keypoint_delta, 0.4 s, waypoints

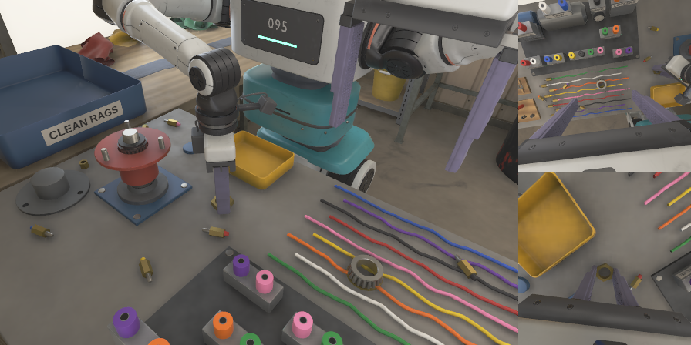R -62 461 499, 0 100 0, 13 0 -99, 37. L 157 208 337, 0 100 0, -77 0 63, 128. Base. Camera 1326, 1 62 79, 100 -2 0

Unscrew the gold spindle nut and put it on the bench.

R499502500498500515502500487 L500500500 B500500500
